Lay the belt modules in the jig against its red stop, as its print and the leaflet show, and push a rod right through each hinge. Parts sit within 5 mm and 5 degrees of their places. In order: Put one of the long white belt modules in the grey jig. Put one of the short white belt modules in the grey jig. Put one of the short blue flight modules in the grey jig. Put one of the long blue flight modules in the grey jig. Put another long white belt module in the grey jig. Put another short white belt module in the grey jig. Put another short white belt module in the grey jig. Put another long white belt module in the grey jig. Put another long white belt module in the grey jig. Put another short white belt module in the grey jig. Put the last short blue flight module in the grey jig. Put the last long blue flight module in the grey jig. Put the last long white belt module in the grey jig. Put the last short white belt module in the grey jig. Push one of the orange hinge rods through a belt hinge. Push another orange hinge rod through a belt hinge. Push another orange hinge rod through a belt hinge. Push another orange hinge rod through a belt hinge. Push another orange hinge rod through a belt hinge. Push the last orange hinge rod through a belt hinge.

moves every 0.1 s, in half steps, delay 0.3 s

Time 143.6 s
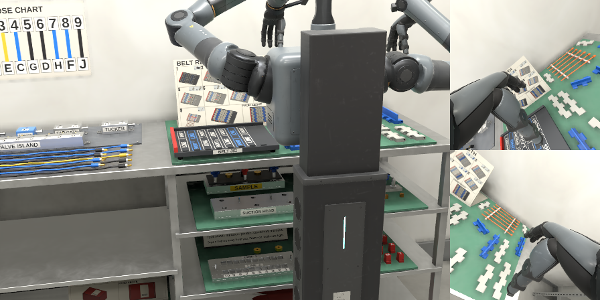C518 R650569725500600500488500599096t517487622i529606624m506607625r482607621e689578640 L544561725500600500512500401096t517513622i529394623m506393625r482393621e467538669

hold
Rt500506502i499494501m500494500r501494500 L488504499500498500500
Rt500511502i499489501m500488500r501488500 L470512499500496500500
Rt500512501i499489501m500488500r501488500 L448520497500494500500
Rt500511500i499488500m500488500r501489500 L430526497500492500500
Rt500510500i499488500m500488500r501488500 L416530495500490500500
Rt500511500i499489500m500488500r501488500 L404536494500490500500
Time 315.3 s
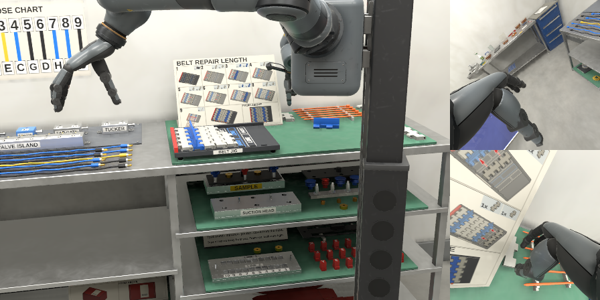C518 R565627794499600498525503597022t517520623i526573625m506544575r487540567e582504730 L426562533500600501598500521096t517513622i529394623m506393625r482393621e526508490

R501524506
hold
hold
hold
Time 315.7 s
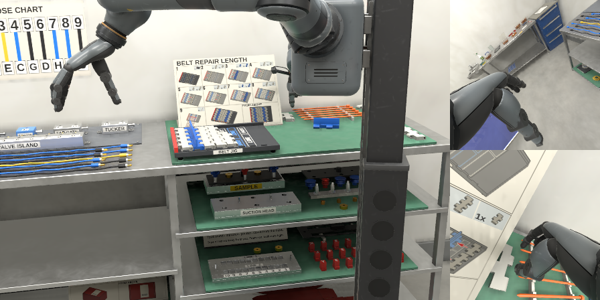C518 R569633805500600499517501598022t517520623i526573625m506544575r487540567e581512733 L426562533500600501598500521096t517513622i529394623m506393625r482393621e526508490

hold
hold
hold
R498500500
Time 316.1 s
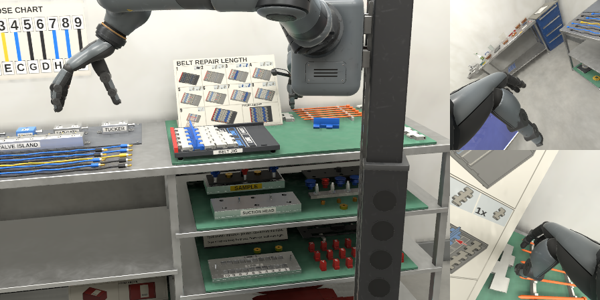C518 R568633805500600500517500598022t517520623i526573625m506544575r487540567e581513734 L426562533500600501598500521096t517513622i529394623m506393625r482393621e526508490

hold
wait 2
R504516500500502500500
R506532499
R506542499
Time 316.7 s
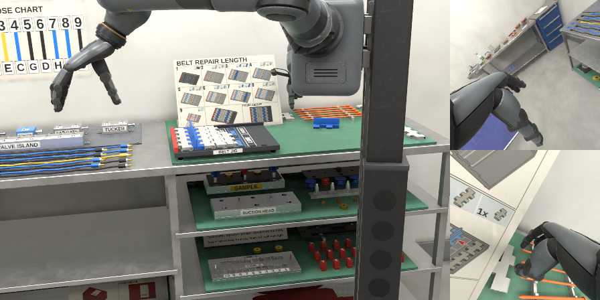C518 R568633805500600500517500598022t517520623i526573625m506544575r487540567e581513734 L426562533500600501598500521096t517513622i529394623m506393625r482393621e526508490

R502544502
R500538500
R500526500
R500512500
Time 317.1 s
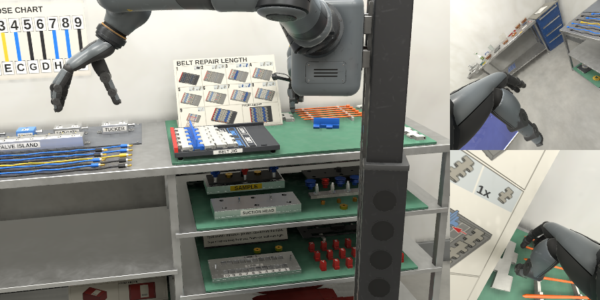C518 R569638805500600500518500598022t517520623i526573625m506544575r487540567e580518735 L426562533500600501598500521096t517513622i529394623m506393625r482393621e526508490

R500506498
Rt500505500i499493500
Rt500511500i499488500
Rt500512500i499487499
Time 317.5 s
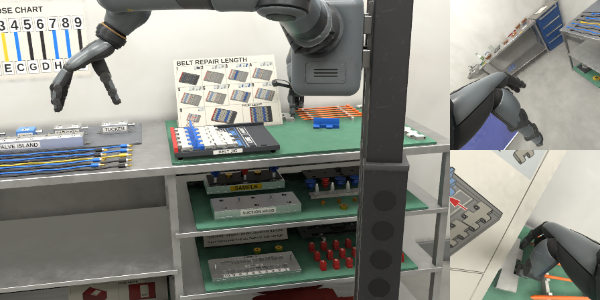C518 R569645805500600500518500598022t517520623i526572625m506544575r487540567e580522736 L426562533500600501598500521096t517513622i529394623m506393625r482393621e526508490

Rt500510500i499491499
Rt500503500i499491499
Rt500502499i499491498
Rt501508497i499483495m500500497r500500497
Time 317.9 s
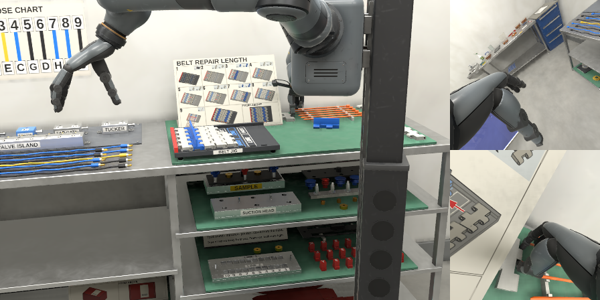C518 R569644805499600501518499598011t517528623i525567626m506544575r487540567e580523736 L426562533500600501598500521096t517513622i529394623m506393625r482393621e526508490

Rt502516494i498478491
Rt502518494i498479491m500500497r500500497
Ri499488495m500500497r500500497
Rt501506499i499496499m500500497r500500497
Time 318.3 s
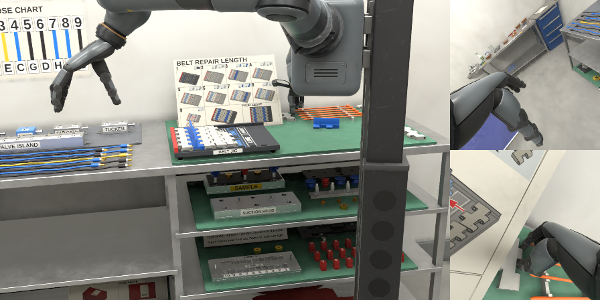C518 R569644805499600501518499598007t516530623i525564626m506544574r487540566e580523736 L426563533500600501598500521096t517513622i529394623m506393625r482393621e526508490

Rt502508498i500494498m500500497r500500497
Rt500494503i501508504m500500505r500500505
Rt500493503i501509504
Rt500488503i501513503
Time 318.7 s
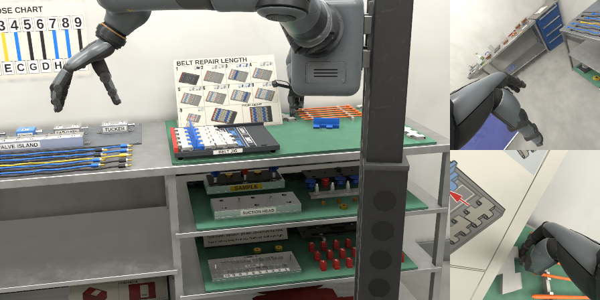C518 R569645805500600500518500598000t517540620i524550621m506544570r487541562e580523736 L426562533500600501598500521096t517513622i529394623m506393625r482393621e526508490

Rt500483502i502516502
Rt500483501i502516501
Rt499484500i501513500
Rt499487500i501510500
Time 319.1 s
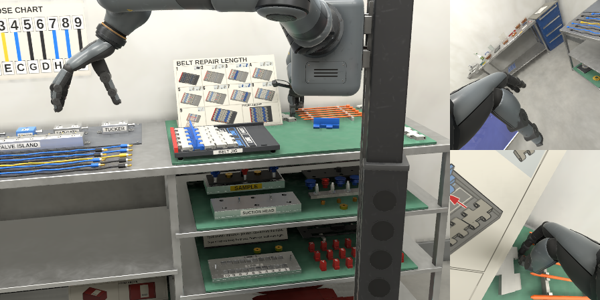C518 R569645805500600500518500598000t517537623i524557624m506544575r487540566e580523736 L426562533500600501598500521096t517513622i529394623m506393625r482393621e526508490

Rt499490500i501508500
Rt500492500
R498500500
R498490500t500505500i500497499r500500499
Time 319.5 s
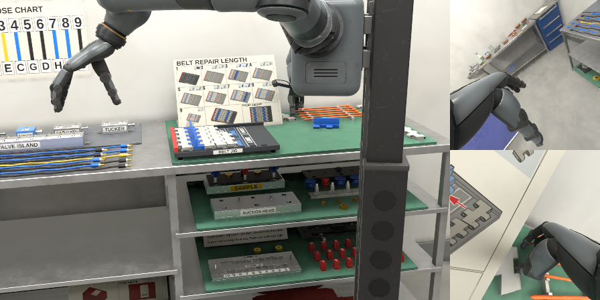C518 R569645805500600500518500598020t517522623i526572625m506544575r487541567e580523736 L426562533500600501598500521096t517513622i529394623m506393625r482393621e526508490

R500476500t501516499i499488498m500500497r500500497
R500462500t501523496i498481496
R500456500t500498501i500502501m500500501r500500501
R500458498i500508502
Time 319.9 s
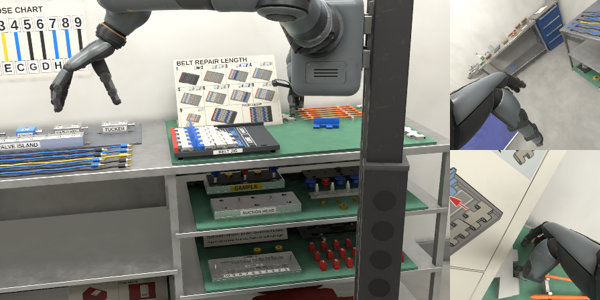C518 R569644805500600500518500598027t517516623i526576625m506544575r487541567e580522736 L426562533500600501598500521096t517513622i529394623m506393625r482393621e526508490

R500472498m500500502
R500488500
hold
hold
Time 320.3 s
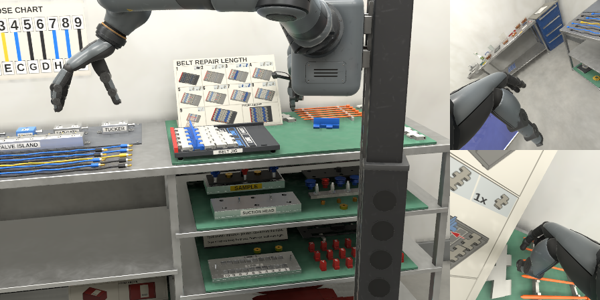C518 R569635805500600500518500598015t517525623i526570624m506544575r487540566e581514734 L426562533500600501598500521096t517513622i529394623m506393625r482393621e526508490

hold
R498494498500494500500
R496488498500486500500
R494482497500480500500
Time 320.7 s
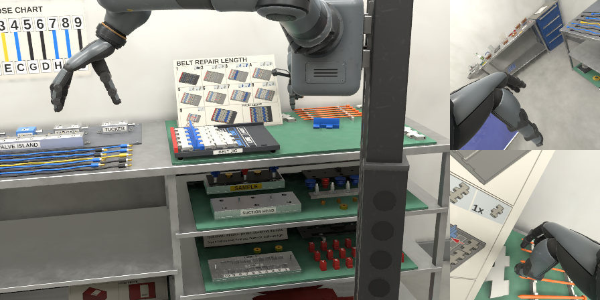C518 R569634805500600500518500598022t517520624i526573625m506544575r487541567e581513734 L426562533500600501598500521096t517513622i529394623m506393625r482393621e526508490

R492480497500476500500
R492486497500474500500
R492496495500474500500
R494512497500482500500
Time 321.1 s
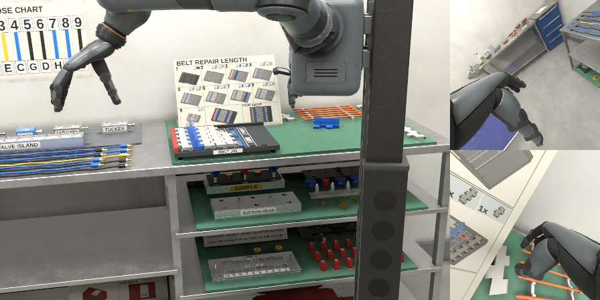C518 R568632804500600500509500600022t517520624i526573625m506544575r487541567e582511733 L426562533500600501598500521096t517513622i529394623m506393625r482393621e526508490

R496526500500490500500
R498522500
R500508502500498500500
hold
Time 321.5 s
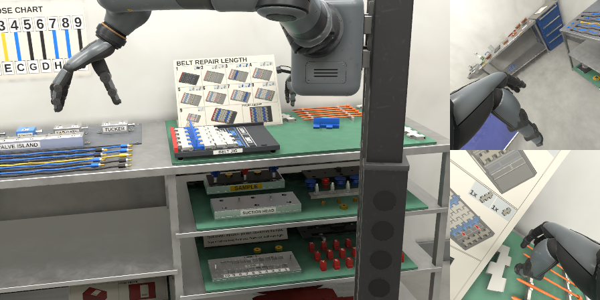C518 R567631804500600500492500600022t517520624i526573625m506544575r487541567e582510733 L426562533500600501598500521096t517513622i529394623m506393625r482393621e526508490

hold
hold
hold
R500516498
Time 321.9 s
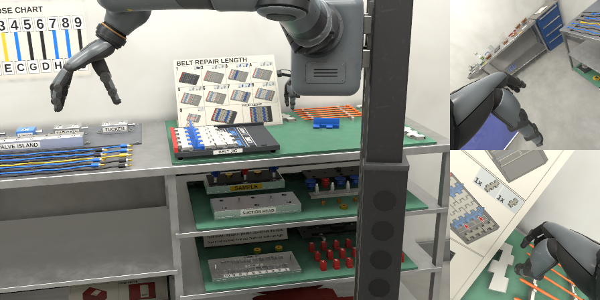C518 R566634804500600500489500599022t517520624i526573625m506544575r487541567e582513734 L426562533500600501598500521096t517513622i529394623m506393625r482393621e526508490

R500532498
R502542500
R502542502
R500536502e491530507 Le500500500
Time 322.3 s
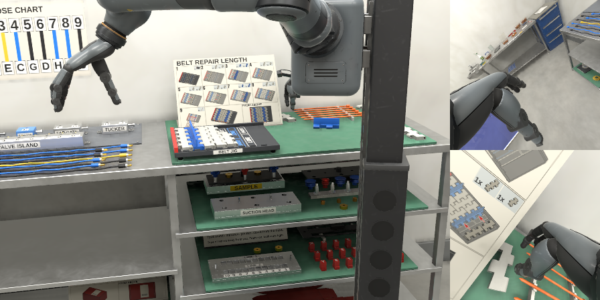C518 R566635804500600500490500599022t517520624i526573625m506544575r487541567e582513734 L426562533500600501598500521096t517513622i529394623m506393625r482393621e526508490

R498524500
R497510506
R500510498
hold
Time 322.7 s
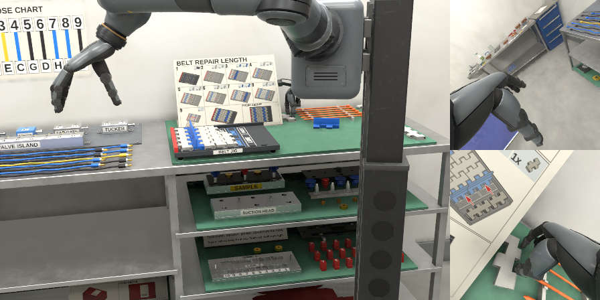C518 R567644803500600498489502599022t517520624i526573625m506544575r487541567e581521735 L426563533500600501598499521096t517513622i529394623m506393625r482393621e526509490

Rt500504500i500498500
Rt499509500i499493500
Rt500513500i499489500
Rt500513500i499489500
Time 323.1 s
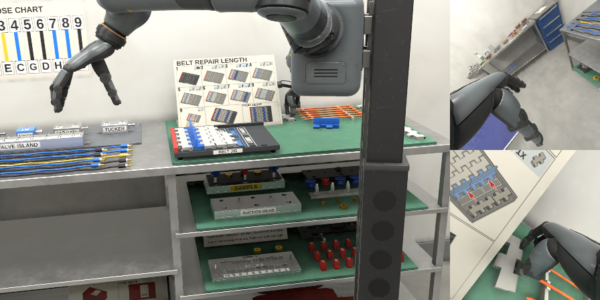C518 R567645804500600500490500599021t517521624i526573625m506544575r487541567e580522736 L426563533500600501598500521096t517513622i529394623m506393625r482393621e526508490

Rt500506499i500498500
Rt501513496i499492497m500500498r500500498
Rt502520493i499486494m500500497r500500497
Rt502523492i498483493m500500497
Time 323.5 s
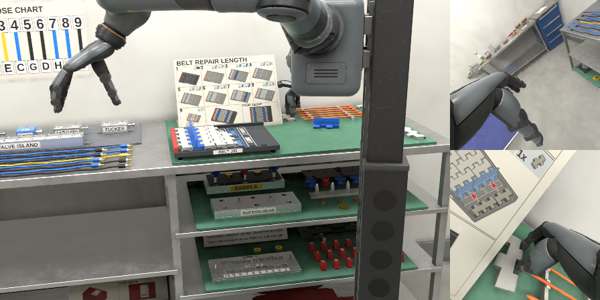C518 R567644803500600500489500599010t517527625i525563625m506544575r487541567e580522736 L426563532500600501598500521096t517513622i529394623m506393625r482393621e526508490

Rt503521494m500500497r500500497
Rt501509497i499493497m500500497r500500497
Rm500500497r500500497
Rt500492503i501507504m500500505r500500504
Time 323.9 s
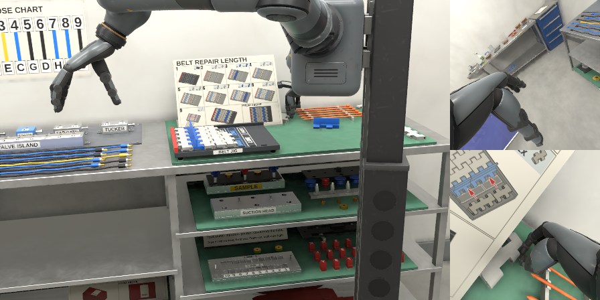C518 R567645803500600500489500599000t517542620i524552621m506544572r487541564e580522736 L426562533500600501598500521096t517513622i529394623m506393625r482393621e526508490

Rt500492503i501509504m500500505
Rt501501501i500501501m500500503r500500503
Rt501507498i500494497m500500498r500500499
Rt501502500i500498499m500500498r500500499
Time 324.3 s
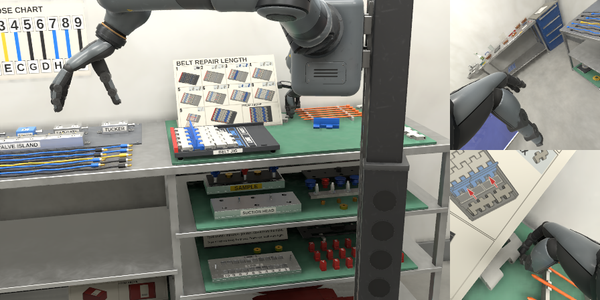C518 R567645804500600500490500599000t517540621i524555623m506544572r487540564e580522736 L426562533500600501598500521096t517513622i529394623m506393625r482393621e526508490

Rt500488502i501510502m500500501r500500501
Rt499480502i501518503m500500503r500500502
Rt499478502i501516502
Rt499481501i501511501r500500501
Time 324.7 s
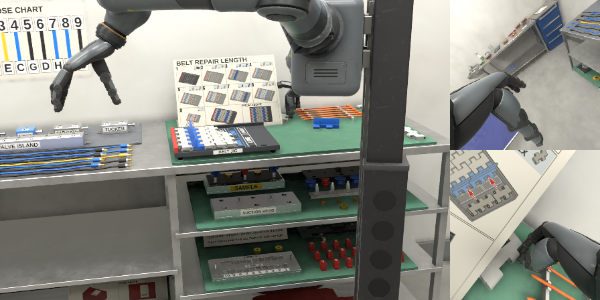C518 R567645804500600500489500599000t518541621i524555622m506544572r487540564e580522736 L426562533500600501598500521096t517513622i529394623m506393625r482393621e526508490

Rt500485500i501507500
Ri500505500
R500502500t499493500
R500494500t499500500i500501500
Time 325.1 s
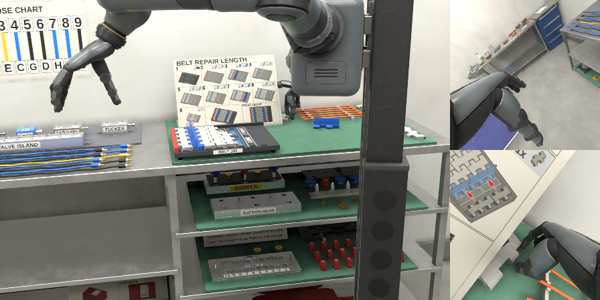C518 R567645804500600500490500599020t517521623i526572625m506544575r487540566e580522736 L426562533500600501598500521096t517513622i529394623m506393625r482393621e526508490

R500482500t500512500i499492499m500500498r500500499
R500466500t502521498i499484497m500500497r500500497
R500456500t502523496i499482495m500500497
R500458498t500498500i500504501m500500501r500500501
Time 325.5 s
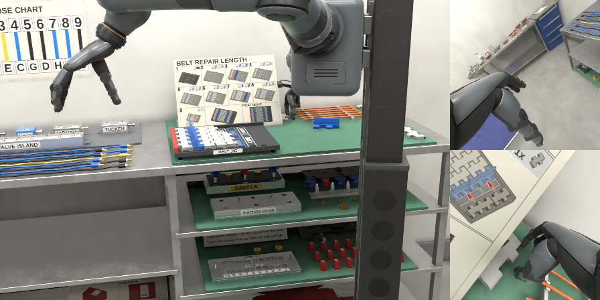C518 R567644804500600500490500599028t516515623i526575625m506544575r487540567e580521736 L426562533500600501598500521096t517513622i529394623m506393625r482393621e526508490

R500466498t499488502i501512503
R502480498
R500494500m500500501r500500501
hold
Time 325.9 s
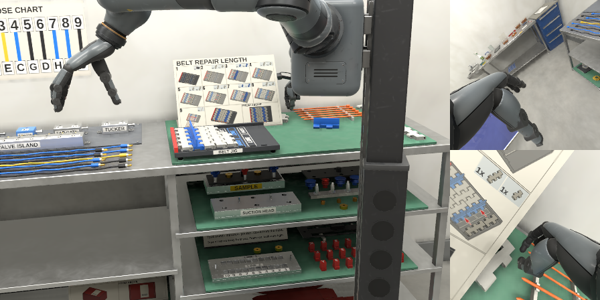C518 R566635804500600501490499599007t518531622i525564623m506544573r487540565e581514734 L426562533500600501598500521096t517513622i529394623m506393625r482393621e526508490

hold
R500502498500504502500t500498500i500502500
R499502494500508504500t500493500i501507500
R495504489499512506500t500488500i501512500
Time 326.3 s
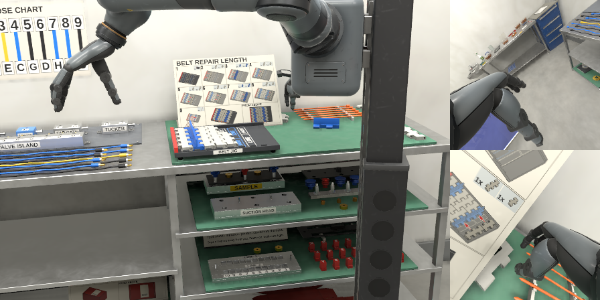C518 R566634804500600500490500599021t517520623i526572625m506544575r487540566e582512734 L426562533500600501598500521096t517513622i529394623m506393625r482393621e526508490

R493504487499516508500t500484500i501516500
R493506485499522510500t500482500i502517500
R494506483499524512500t500482500i502518500
R494506483501520510500t500485499i501514499
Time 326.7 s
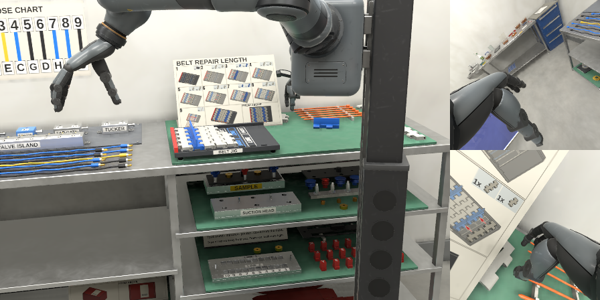C518 R566634802497600499497500600034t517512624i527581625m506544575r487540567e581512734 L426562533500600501598500521096t517513622i529394623m506393625r482393621e526508490

R493506487501516508500
R491508491501512506500
R493512493500510504500
R490518495
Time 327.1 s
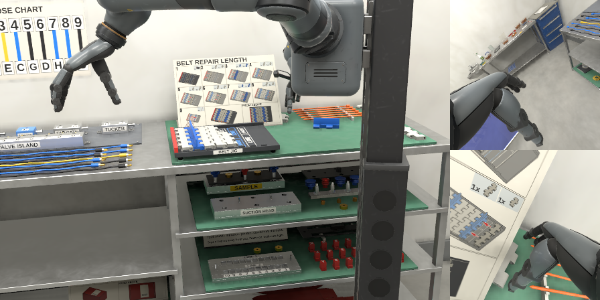C518 R564636799490599500511501599064t517492623i529602625m506544575r487540567e581512733 L426562533500600501598500521096t517513622i529394623m506393625r482393621e526508490

R490520497
R494512497t500498500i500504499
hold
hold
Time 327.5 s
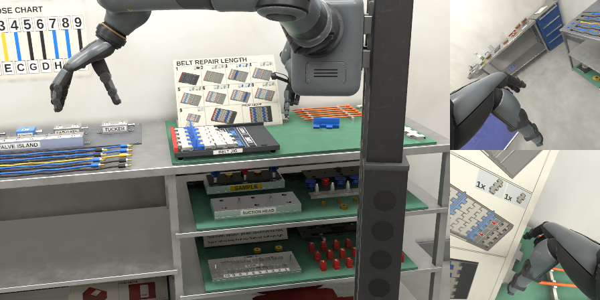C518 R562639797486599501518501598067t517489622i529602625m506544575r487540567e581513734 L426562533500600501598500521096t517513622i529394623m506393625r482393621e526508490

hold
R500500500
hold
hold
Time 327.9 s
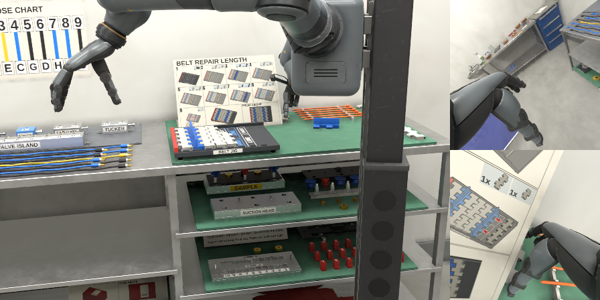C518 R561640797486599501518501598071t516487622i529605624m506544575r487540567e580515734 L426562533500600501598500521096t517513622i529394623m506393625r482393621e526508490

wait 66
R502500496500504498500t500505502i499496501
R505502492501506494500t500508502i499491501
R505502490499508492500
R505502486499510490500t500504500
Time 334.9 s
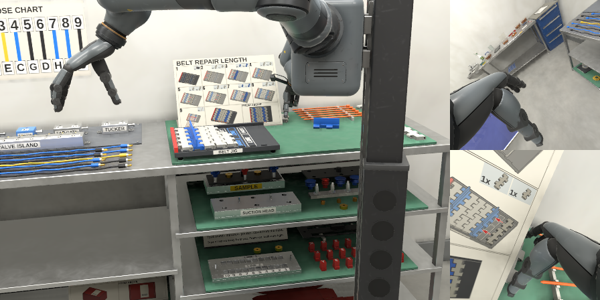C518 R561640797487599501518501598071t517487622i529605624m506544575r487540567e580515734 L426562533500600501598500521096t517513622i529394623m506393625r482393621e526508490

R505502486499510490500t500505501i500495501
R503504488499508492500t500501500i500500501
R503512494498506496500i500501500
R502520498
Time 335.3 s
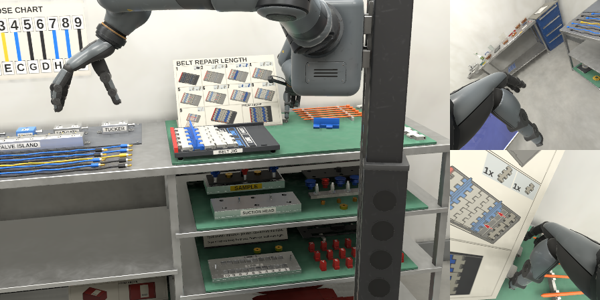C518 R563640795493600502525500597058t517496624i528596625m506544575r487540567e580515734 L426562533500600501598500521096t517513622i529394623m506393625r482393621e526508490

R502524500
R500524500t500499500
R500514500
R500506498
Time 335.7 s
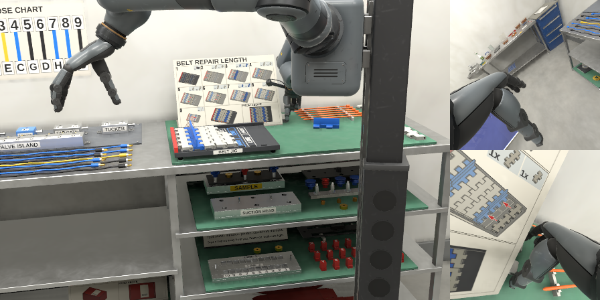C518 R564643794496600501528500596057t517496624i528596625m506544575r487540567e580517735 L426562533500600501598500521096t517513622i529394623m506393625r482393621e526508490

hold
hold
R496504500
R494500499
